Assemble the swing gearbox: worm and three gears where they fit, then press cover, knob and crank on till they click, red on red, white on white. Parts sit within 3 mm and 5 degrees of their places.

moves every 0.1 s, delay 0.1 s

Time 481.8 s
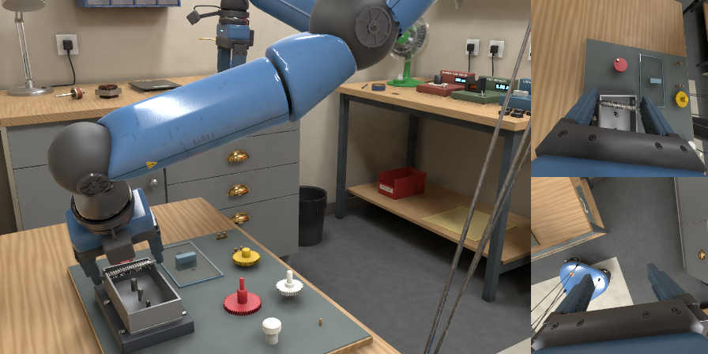C518 R479541547492600500464497593094e558511533 L452584411497582557592480534074e525503399

hold
hold
hold
hold
hold
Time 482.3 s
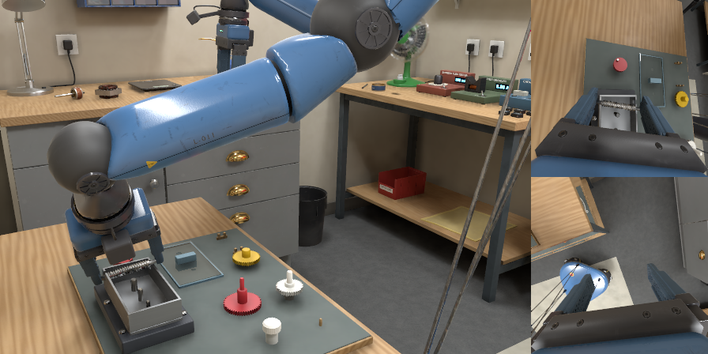C518 R479541547492600500464497593094e558511533 L452584411496583556592481534074e526504399

L501497500500499501500
L501496501499498502500
L501495501497496504500
L501495502496494507500
L500496502496493508500
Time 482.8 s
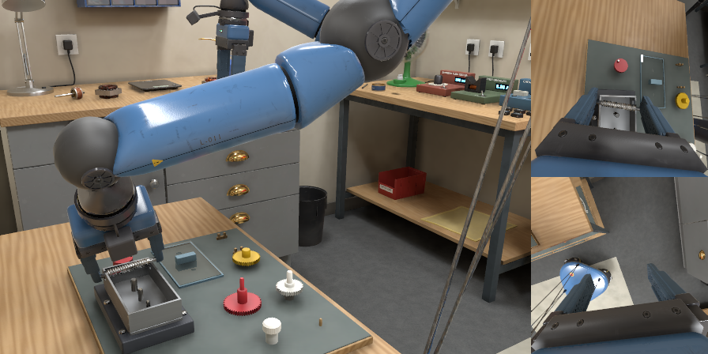C518 R479541547492600500464497593094e558511533 L451583411492584554591484537074e530508401

L501497503496493508500
L501499503497494507500
L501499503497495505500
L501499502498497503500
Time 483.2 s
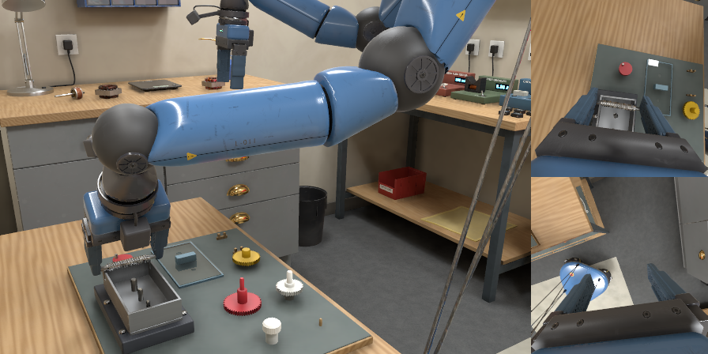C518 R479541547492600500464497593094e558511533 L451582412477585548588497547074e542517405

hold
hold
hold
hold
hold
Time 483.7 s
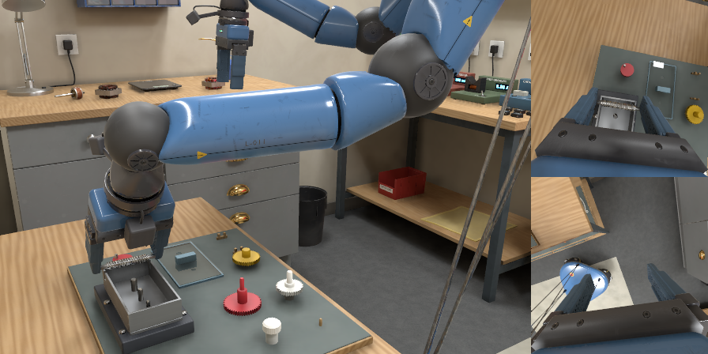C518 R479541547492600500464497593094e558511533 L451582412474585546587500550074e544518406

hold
L501504501
L501509501501499500500
L501509501
L502507501
